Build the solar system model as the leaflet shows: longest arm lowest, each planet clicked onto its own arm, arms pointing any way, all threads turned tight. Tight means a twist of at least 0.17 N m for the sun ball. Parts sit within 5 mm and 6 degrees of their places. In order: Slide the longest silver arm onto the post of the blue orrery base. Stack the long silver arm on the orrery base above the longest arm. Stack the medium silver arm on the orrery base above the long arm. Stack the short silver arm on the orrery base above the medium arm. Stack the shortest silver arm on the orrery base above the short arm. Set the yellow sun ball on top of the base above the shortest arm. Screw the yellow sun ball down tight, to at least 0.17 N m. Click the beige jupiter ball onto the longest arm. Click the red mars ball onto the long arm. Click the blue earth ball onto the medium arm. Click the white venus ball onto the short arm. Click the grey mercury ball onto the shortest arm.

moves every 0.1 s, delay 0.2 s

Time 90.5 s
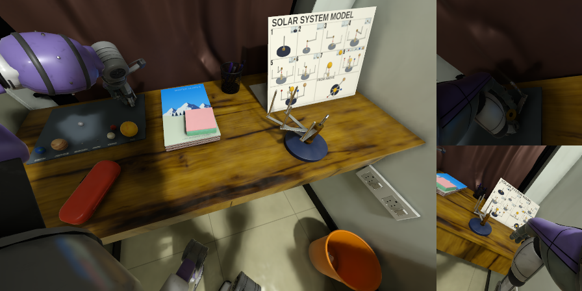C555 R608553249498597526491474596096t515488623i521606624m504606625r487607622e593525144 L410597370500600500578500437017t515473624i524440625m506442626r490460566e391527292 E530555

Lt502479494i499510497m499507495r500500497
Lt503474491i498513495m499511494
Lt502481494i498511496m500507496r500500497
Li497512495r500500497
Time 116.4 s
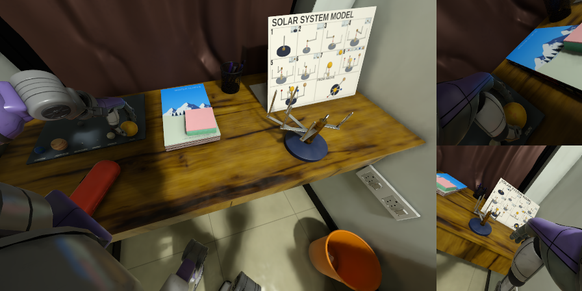C555 R608552249498597526491474596096t515488623i521606624m504606625r487607622e593525144 L424592333500600500495500400042t515482624i524425626m506424625r490460564e376527250 E530555

L500501500
Lt501483497r500500497
Lm500509498r500499497
L500498500
L500489500
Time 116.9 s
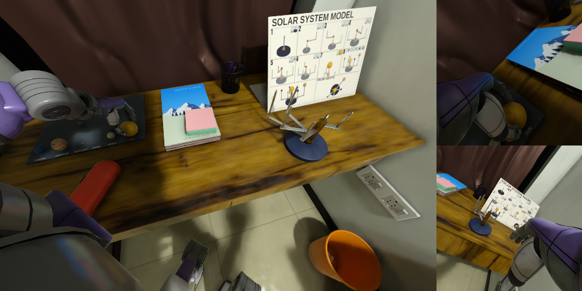C555 R608552249498597526491474596096t515488623i521606624m504606625r487607622e593525144 L424592333500600500495500400041t515482624i524426625m506425625r490460560e376527250 E530555

L501477500r500499498
L506462503500499500500
L513453506500498500500e501499512
L523451509500497500500r500499499e503500527
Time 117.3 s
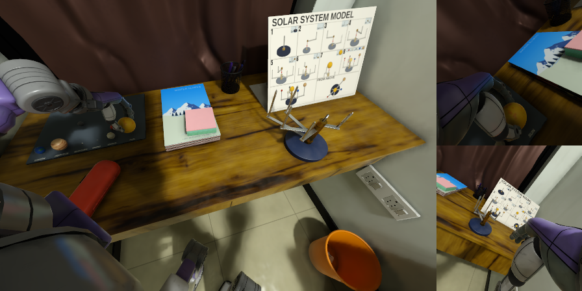C555 R608552249498597526491474596096t515488623i521606624m504606625r487607622e593525144 L424585333500600500495500400041t515482624i524426625m506425625r490458557e376526250 E530555

L531456512500496500500e507500542
L540463516500495500500
L545471516499495500500
L549476516500495500500
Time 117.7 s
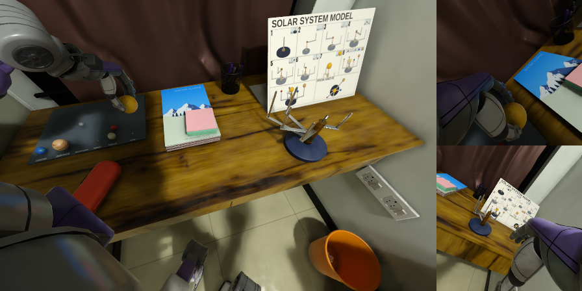C555 R608553249498597526491474596096t515488623i521606624m504606625r487607622e593525144 L434566337500600500500500400041t515482624i524426625m506425625r490457556e377526260 E530555

L551481515500495500500
L553485513500495500500
L555487511500495500500
L556490509500495500500
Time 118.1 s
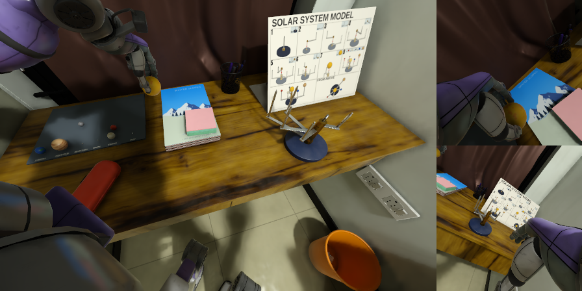C555 R608553249498597526491474596096t515488623i521606624m504606625r487607622e593525144 L455557344500600500508500400041t515482624i524426625m506425625r490457556e386523285 E530555

L557492507501495500500e552491548
L557495505501495500500e553490540
L557495503501495500500
L557497500500495500500
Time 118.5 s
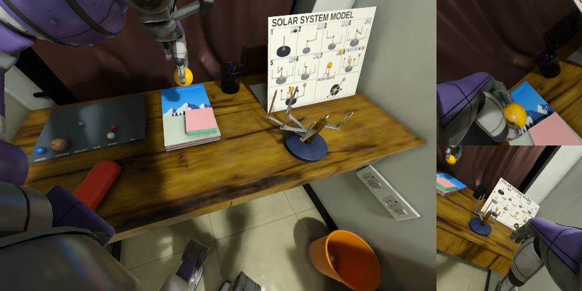C555 R608553249498597526491474596096t515488623i521606624m504606625r487607622e593525144 L478553347500600500516500401041t515482624i524426625m506425625r490457556e406520308 E530555

L557499497500495500500e558486523
L557500495500495500500e558475514
L556499493500495500500e557467507
L557499490500495500500e558465501
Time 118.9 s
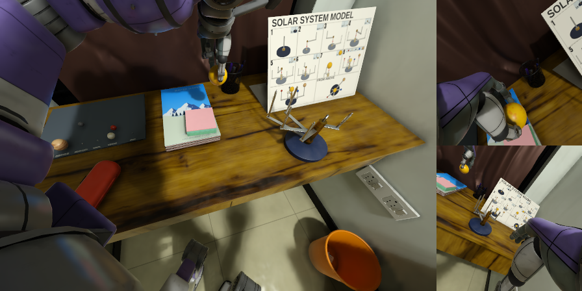C555 R608553249498597526491474596096t515488623i521606624m504606625r487607622e593525144 L502552347500600500523500403041t515482624i524426625m506425625r490457556e430516321 E530555

L555499488500495500500e558470496
L555499486501494499500e560480493
L554500484501494499500
L555500481500495500500
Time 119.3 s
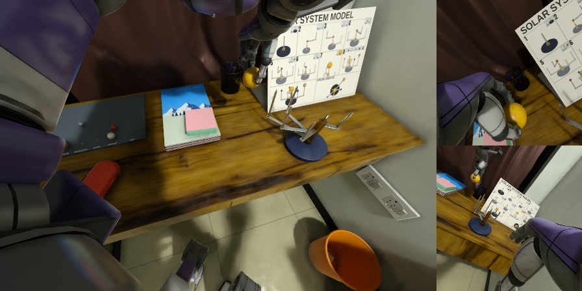C555 R608553249498597526491474596096t515488623i521606624m504606625r487607622e593525144 L525552343499600500531500405041t515482624i524426625m506425625r490457556e455503322 E530555

L553500479500495500500
L553500477500495499500
L553500475500495499500
L551501474500496500500
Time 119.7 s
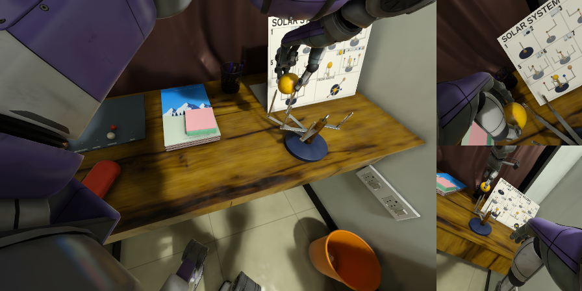C555 R608553249498597526491474596096t515488623i521606624m504606625r487607622e593525144 L548552335500600500539500408041t515482624i524426625m506425625r490457556e479501317 E530555

L547503474501496500500
L536508478501496499500
L523511486
L511509494500499499500
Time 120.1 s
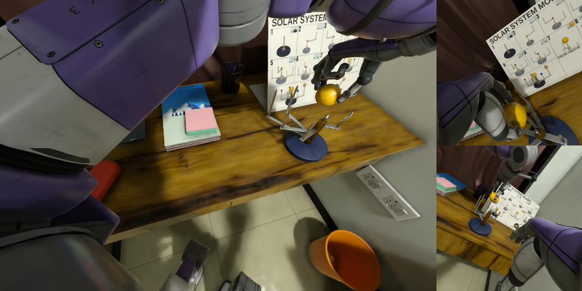C555 R608553249498597526491474596096t515488623i521606624m504606625r487607622e593525144 L568553325499600500545500410041t515482624i524426625m506425625r490457556e502505305 E530555

hold
hold
hold
hold
hold
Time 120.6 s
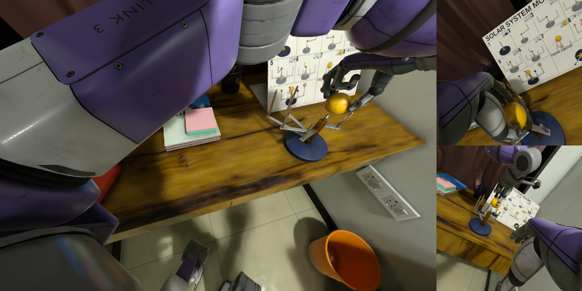C555 R608553249498597526491474596096t515488623i521606624m504606625r487607622e593525144 L572556322500600500546500411041t515482624i524426625m506425625r490457556e509508300 E530555

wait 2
L500504500
L500508500e501501500
L500509500
L500508499
L500507499
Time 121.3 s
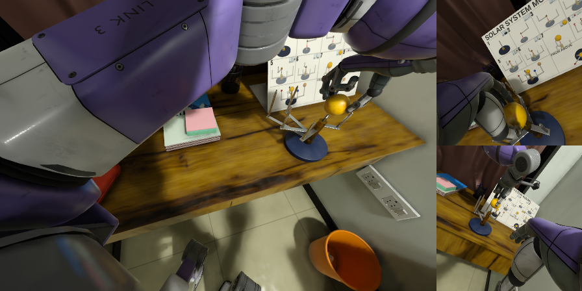C555 R608553249498597526491474596096t515488623i521606624m504606625r487607622e593525144 L572557322501600500546500411041t515482624i524426625m506425625r490457556e509508301 E530555

L500507500
hold
hold
hold
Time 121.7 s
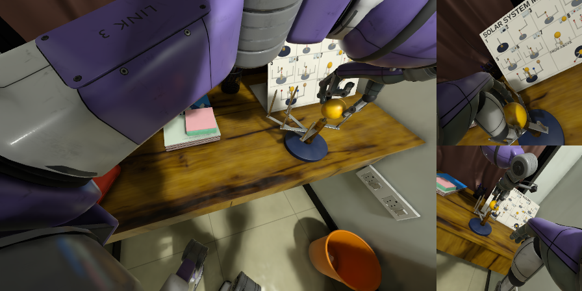C555 R608553249498597526491474596096t515488623i521606624m504606625r487607622e593525144 L572560322500600500546500411041t516482624i524426625m506425625r490457556e509509301 E530555

L500502500500520501500
L500501500500541501500
L500501500499553500500
L500501500499553500500t500483497
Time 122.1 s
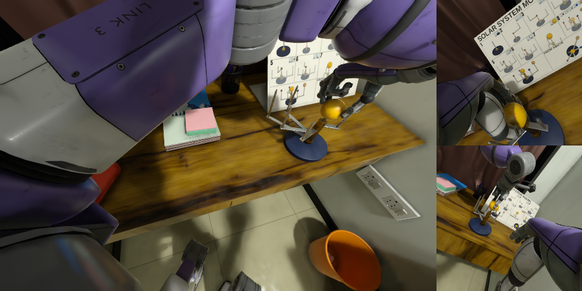C555 R608553249498597526491474596096t515488623i521606624m504606625r487607622e593525144 L572560322500600501529501404041t516482624i524426625m506425625r490457556e507509303 E530555

L500501499500553500500
L500501499500553500500
L500502499499553500500
L500502499499554500500
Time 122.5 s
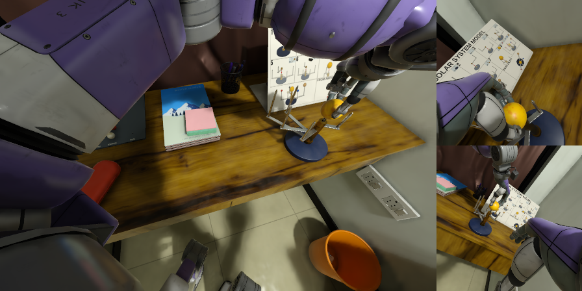C555 R608553249498597526491474596096t515488623i521606624m504606625r487607622e593525144 L573560322500600501457500410041t516482624i524426625m506425625r490457556e490508315 E530555

L499501499499552500500e475515511
L499501499499551500500
L499501499500550500500
L499502500500548499500
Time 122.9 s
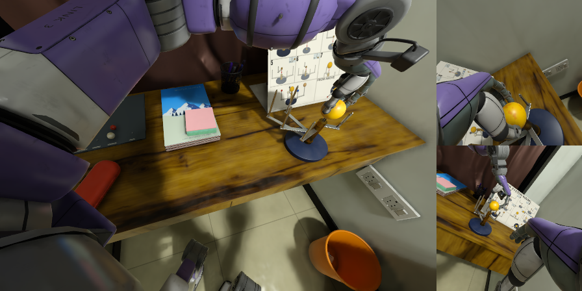C555 R608552249498597526491474596096t515488623i521606624m504606625r487607622e593525144 L573560322499600500407499463041t515482624i524426625m506425625r490457556e476514321 E530555

L499502500499550500500
L499501500499550500500t500486498i499508499m500508499
L500501499499538500500t500494499i500504499m500504499
Lt500501500i500499500m500500499
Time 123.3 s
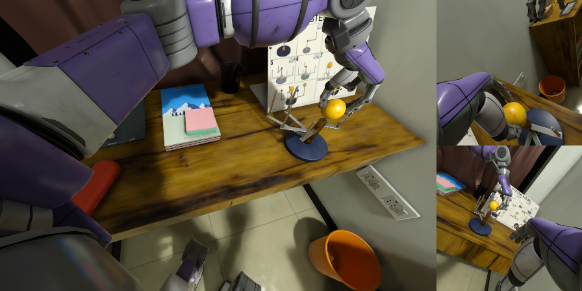C555 R608552249498597526491474596096t515488623i521606624m504606625r487607622e593525144 L573560322500600500405500532041t515482624i524426625m506425625r490457556e477522322 E530555

L499501500500489501500m500499500e491495503
L499501500500465501500t500501500i500498500m500498500
L499501501501453500500t500501500i500498500m500498500
L500501500500452499500t500503500i500497500m500497500e480478505
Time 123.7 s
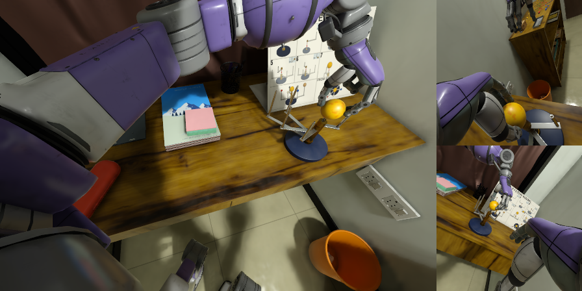C555 R608553249498597526491474596096t515488623i521606624m504606625r487607622e593525144 L572561322499600500409499541045t515484624i524424625m506423625r490457556e482524320 E530555

L501500500500452499500i500497500m500497500
L501499500500451499500m500498500
L501499499500450500500i500499500r500501502
L500499500500449500500r500501505
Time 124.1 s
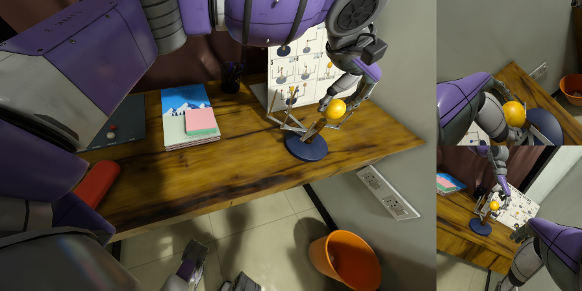C555 R608552249498597526491474596096t515488623i521606624m504606625r487607622e593525144 L572561322499600500404500473051t515486624i524420625m506420625r490457556e474516322 E530555

L501500500500448500500r500503506e530487486
L501500500500447499500r500502506
L501500500500448500500r500501505e540492478
L500500500500448500500
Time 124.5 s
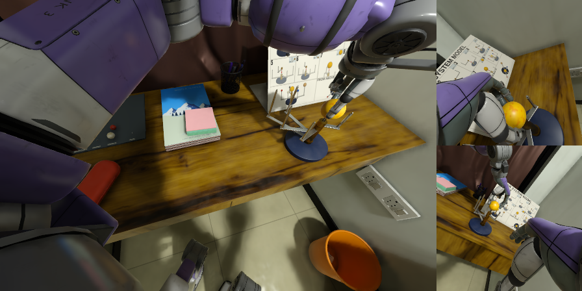C555 R608552249498597526491474596096t515488623i521606624m504606625r487607622e593525144 L573561322500600500446500416052t515487624i524420625m506420625r490460561e483509318 E530555

L500500500500447501500r500500502
L500500499500447501500
L500501498500456501500t500495500i500505500m500505500r500500501e536508470
L499501498500477500500
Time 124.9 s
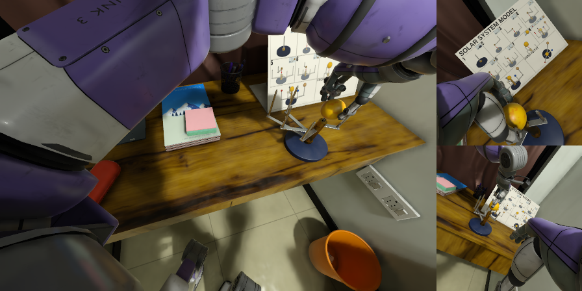C555 R608552249498597526491474596096t515488623i521606624m504606625r487607622e593525144 L573560323501600500518500402052t515487624i524420625m506420625r490460565e499508309 E530555

L499500500t500495500i500505500m500505500
Lt500499500i500501500m501500500
L500501500500511501500t500494499i499502500m500502500r500500499
L500501500500530501500t501488498i499504499m500504499r500500497
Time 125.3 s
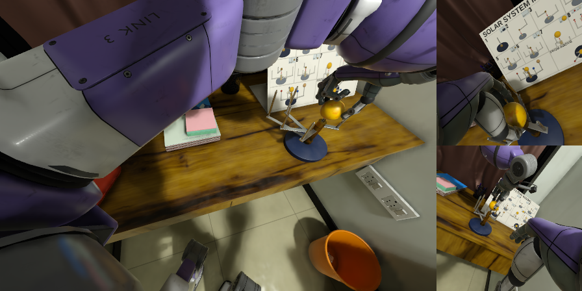C555 R608553249498597526491474596096t515488623i521606624m504606625r487607622e593525144 L573561322501600500546500411045t515484625i524424625m506424625r490460566e509511301 E530555

L500500500499545500500t501483497i499507499m500507498e464491528
L500500501499552500500t500485497m500507498r500500497
L500500500500552500500t500484497i500508499m500508498r500500497e456496527
L500500500500553500500r500500497
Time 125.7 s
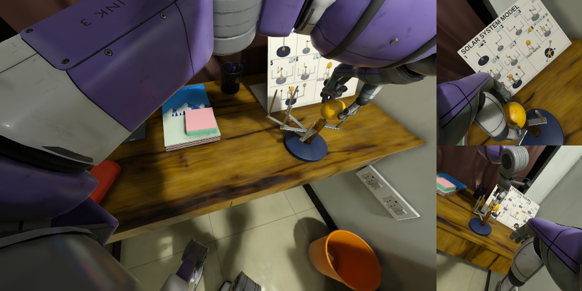C555 R608552249498597526491474596096t515488623i521606624m504606625r487607622e593525144 L573560322500600500503500400042t516482624i523425625m506425625r490460563e501508308 E530555

L499500500499553500500r500500497
L500500500499553500500r500499497e461510517
L500500500499553499500
L500500500499551499500
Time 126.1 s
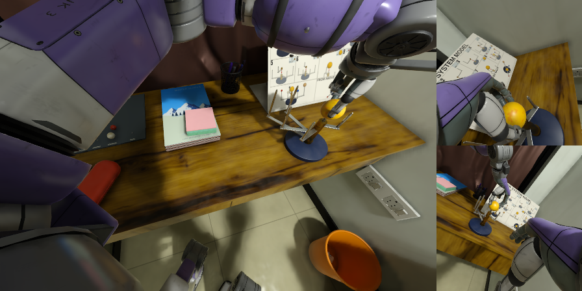C555 R608552249498597526491474596096t515488623i521606624m504606625r487607622e593525144 L572561322499600500434500425042t516482624i524425625m506425625r490460560e484509318 E530555

L500500500499550500500r500499498
L500500500500549500500
L500500500500548499500
L500500500500549500500t500484497r500499499
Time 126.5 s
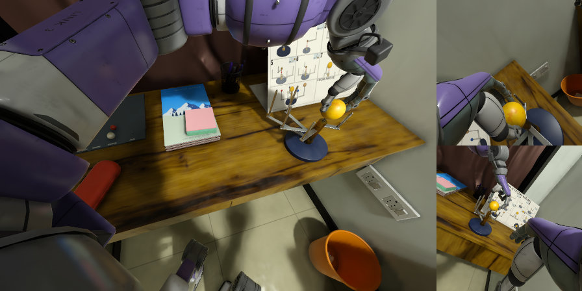C555 R608553249498597526491474596096t515488623i521606624m504606625r487607622e593525144 L572561322499600500401499488042t515482624i524425625m506425625r490458557e474515322 E530555

L500500500500546500500t500489498i499505499m500505499e529511490
L500500500500529500500t500497500i500502500m500502500
L500500500500506500500t500501500i500499500m500499500r500501501
L500500500501479500500t500501500i500498500m500498500
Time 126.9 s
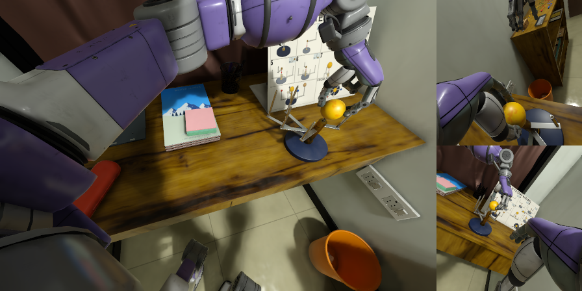C555 R608553249498597526491474596096t515488623i521606624m504606625r487607622e593525144 L572561322500600500414500551042t515483624i524425625m506425625r490457556e482523320 E530555

L500500500501459500500t500501500i500498500m500498500e472487510
L499500500500451500500t500502500i500497500m500498500
L500500500500451499500i500497500m500498500
L501499500500452499500t500502500
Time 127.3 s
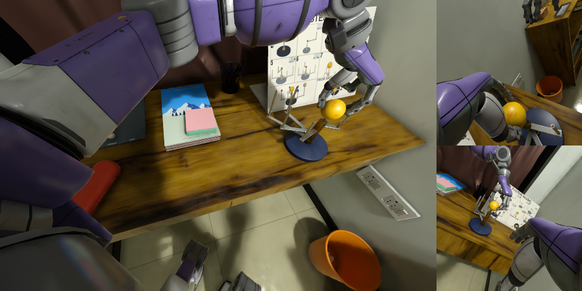C555 R608552249498597526491474596096t515488623i521606624m504606625r487607622e593525144 L572560322499600501402499518047t515484624i524423625m506422625r490458557e478521321 E530555

L501500499499453499500r500500501e507477495
L500500499499451500500r500501505
L500500500500448500500r500501505
L501500500500447500500r500501506e535485483
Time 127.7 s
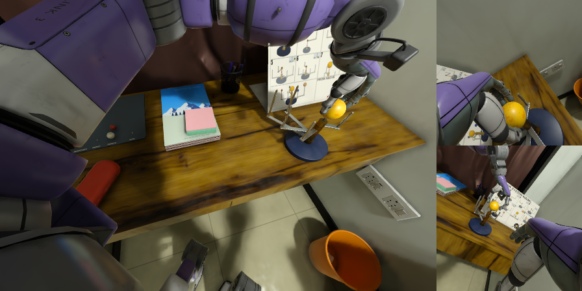C555 R608552249498597526491474596096t515488623i521606624m504606625r487607622e593525144 L572561322500600500412500453051t515486624i524420625m506421625r490458557e475512321 E530555

L501499500500447500500r500501505
L500499500500447500500m500499500
L500500500500447500500r500500502
L500501500500447501500i499500500e544514473
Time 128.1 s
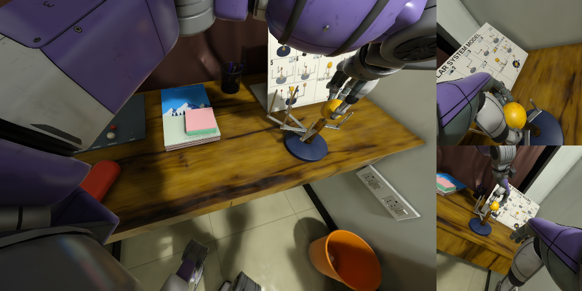C555 R608552249498597526491474596096t515488623i521606624m504606625r487607622e593525144 L573560322500600500468500405051t515487624i524420625m506421625r490460565e488506315 E530555

L500501499500448501500t500499500i499501500m500501500
L500502498500463501500t500495500i500505500m500505500
L500502498500483501500
L499500500t500495500i500505500m500505500
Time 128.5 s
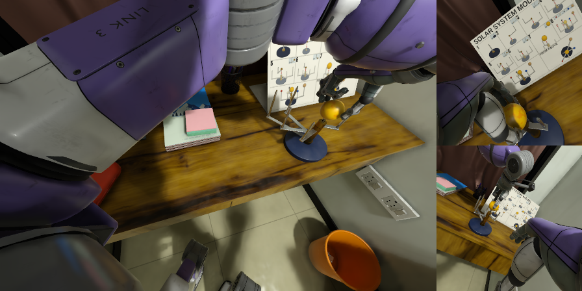C555 R608553249498597526491474596096t515488623i521606624m504606625r487607622e593525144 L573561323501600501539500408050t515486624i523421625m506420625r490460566e505510304 E530555

L499500500499501500500t500499500i500501500m500501500
Lt500493499i499503500m500502499r500500499
Lt501486498i499505499m500505499r500500497
Lt501483497i499507499m500507498
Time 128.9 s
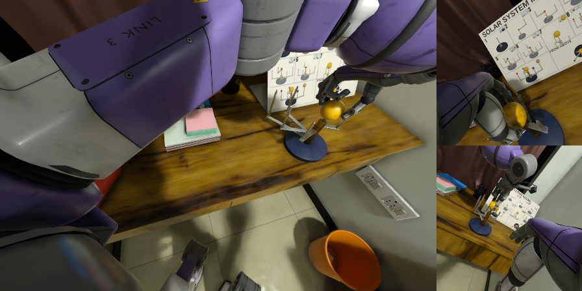C555 R608553249498597526491474596096t515488623i521606624m504606625r487607622e593525144 L573561322500600500545500411045t515484625i524424625m506424625r490460566e509512301 E530555

Lt501485497r500500497
Lt500484497i499509499m500508498r500500497
L500500501500515500500r500500497
L500500501500535500500r500500497
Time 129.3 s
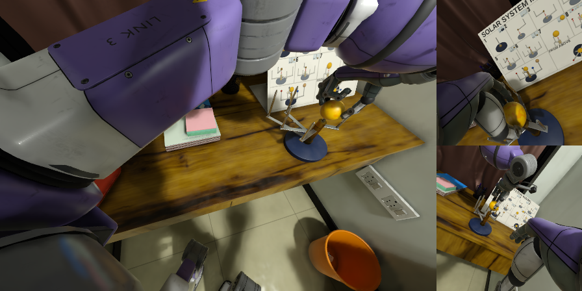C555 R608553249498597526491474596096t515488623i521606624m504606625r487607622e593525144 L573561322500600500545500411042t516482624i524425625m506425625r490460562e509512302 E530555

L500500500500548500500e461491529
L500500500500552500500r500499497
L500500500500552500500e456496526
L500500500499552500500
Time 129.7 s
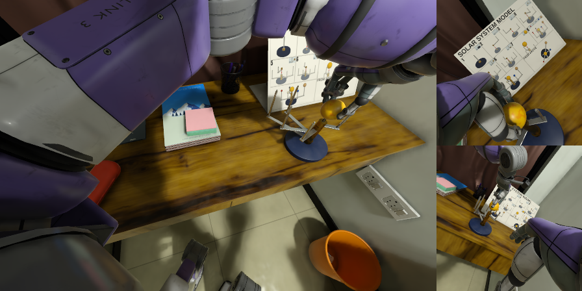C555 R608552249498597526491474596096t515488623i521606624m504606625r487607622e593525144 L573560322500600500497500400042t515482624i524425626m506425625r490460559e500509309 E530555

L500501500499552500500r500499499
L500501500499554500500
L500500500499553499500e469514513
L500500500499551499500r499499499
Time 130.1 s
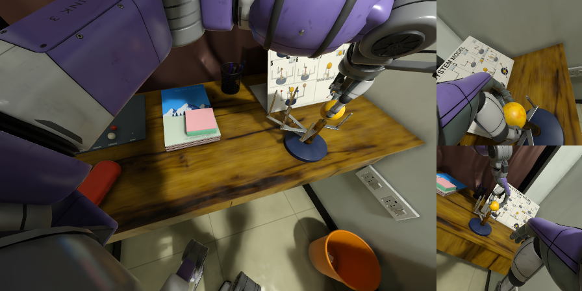C555 R608553249498597526491474596096t515488623i521606624m504606625r487607622e593525144 L573561322499600500430500428042t515482624i524425626m506425625r490458557e483511318 E530555

L500500500500549500500
L500500500500549500500
L500500500499549500500
L500500500499551500500
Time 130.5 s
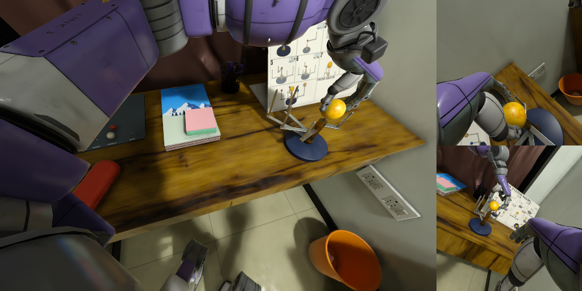C555 R608552249498597526491474596096t515488623i521606624m504606625r487607622e593525144 L572560322499600501400499492042t515482624i524425626m506425625r489457556e474516322 E530555

L500500499500542499500t500491499i500505499m500504499
L500500499500522499500t500499500i500501500m500501500
L500500500501497500500t500501500i500499500m500499500e497496501
L500500500501472501500t500501500i500498500m500498500e477489507
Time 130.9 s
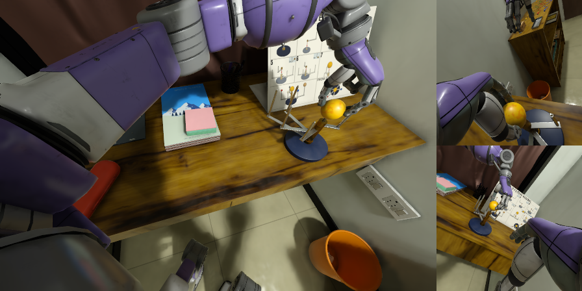C555 R608552249498597526491474596096t515488623i521606624m504606625r487607622e593525144 L572560322500600500415501552043t515483624i524425626m506425625r489457556e482524320 E530555

L499500500500456500500t501501500i500497500m500497500
L499501500500451500500t500502500i500497500m500497500
L500500500500452500500t500503500i500497500m500497500
L501499500500451499500t500502500e499475498
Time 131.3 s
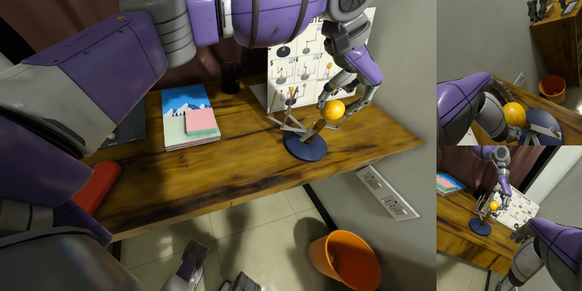C555 R608553249498597526491474596096t515488623i521606624m504606625r487607622e593525144 L572561322500600500401500513047t515485624i524422626m506422625r489457556e477521322 E530555

Re500501500 L501499500500450499500m500499500r500501503
L501500500500448500500r501502506
L501498500500448499500r501503507
L500501500500448500500r500501506
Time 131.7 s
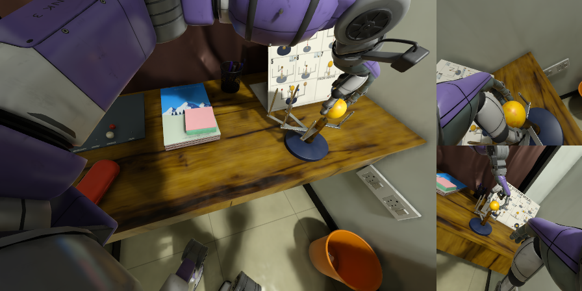C555 R608552249498597526491474596096t515488623i521606624m504606625r487607622e593525144 L572560322500600500416500446052t515487624i524420626m506420625r489458557e476511321 E530555

L501500500500448500500r500500504
L501500500500447500500e545498475
L500500500500447500500e544507474
L500500500500448501500r500500501
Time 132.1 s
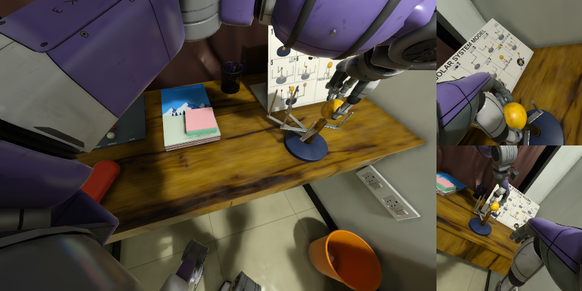C555 R608552249498597526491474596096t515488623i521606624m504606625r487607622e593525144 L573560322501600500475500403052t515487624i524420626m506420625r490460565e489507315 E530555

L499501498499452501500t500496500i500504500m500503500
L499501498499470501500t500495500i500505500m500505500
Lt500495500i500505500m500505500
L500501500500499500500t501500500i500506500m500505500
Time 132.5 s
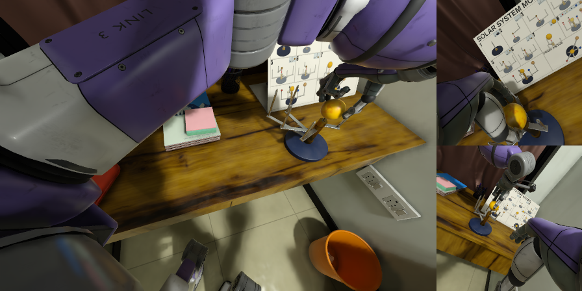C555 R608552249498597526491474596096t515488623i521606624m504606625r487607622e593525144 L572560322500600500543500410049t515485624i524422626m506421625r490460566e506511303 E530555

L500501500500506500500t500501500i500501500m500505500
L500501500500524500500t500499500i500501500m500501500
L501501500500541500500t500492499i499504499m500502499r500500499
L500501499500550500500t501485498i499507499m500504499r500500497e461494529
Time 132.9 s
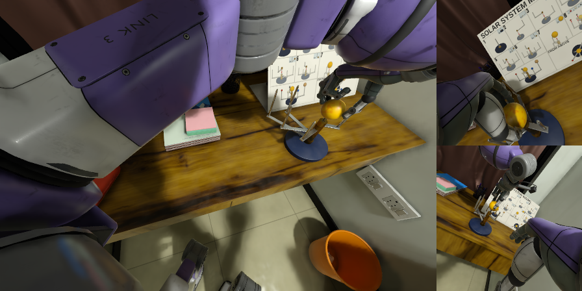C555 R608552249498597526491474596096t515488623i521606624m504606625r487607622e593525144 L572560322500600500540500408045t515485625i524425626m506426625r490460566e508511302 E530555

L500500499499552500500t501482497i499509498m500507498
L500500499499552500500t501484497r500500497
L500500499499552500500t500484497i499511498m500508498r500500497e458505522
L500500499500553500500
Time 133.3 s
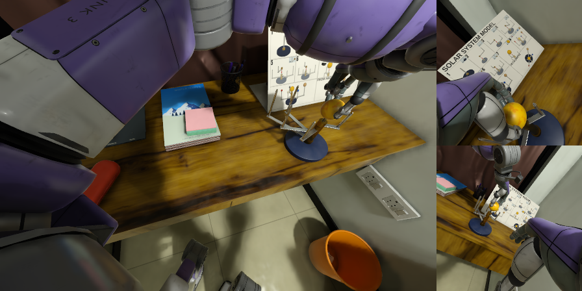C555 R608552249498597526491474596096t515488623i521606624m504606625r487607622e593525144 L573560322500600500471500404042t515482624i524425626m506426625r490460563e493509313 E530555

L500500499500552500500r500500497e467511514
L499500499499551500500
L499500500499549500500r500499497
L500500500499550500500
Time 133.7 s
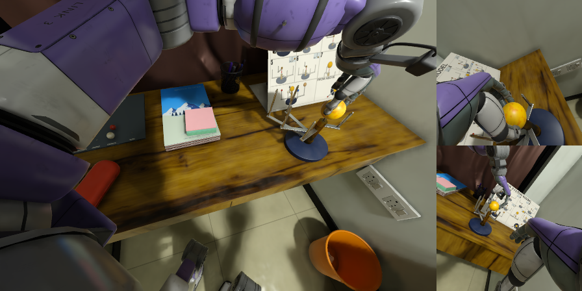C555 R608552249498597526491474596096t515488623i521606624m504606625r487607622e593524143 L572560322500600501414500450041t515482624i524425625m506426625r490459560e478512320 E530555

L500500500499550500500
L499500500499551501500r500499498e520517494
L499500500499550500500t501488498i499508498m500507498r500499499
L499500499500533500500t500495500i500503500m500503500
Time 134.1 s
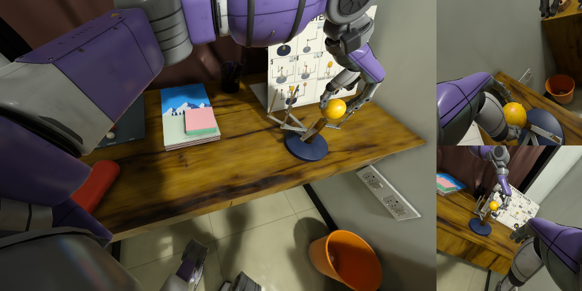C555 R608552249498597526491474596096t515488623i521606624m504606625r487607622e593525144 L572560322500600500402500518041t515482624i524426626m506426625r490458557e475520322 E530555

L499500499500512500500t500501500i500499500m500499500r500501501
L500500500501483501500t500501500
L500501500500462501500t500501500i500498500m500498500e472488509
L499500500500452500500t501502500i500497500m500498500
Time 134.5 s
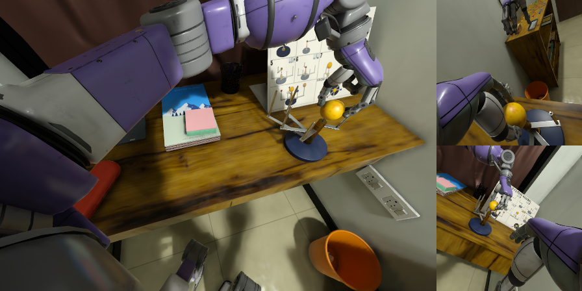C555 R608553249498597526491474596096t515488623i521606624m504606625r487607622e593525144 L572561322500600500414500551044t514484624i524424626m506424626r490458557e483525319 E530555

L500500500500452499500t501503500i500496500m500497500
L501500500500451499500m500497500
L501500500500451500500t500501500i500498500m500498500r500500501
L501499499500449500500r500501505e516478493
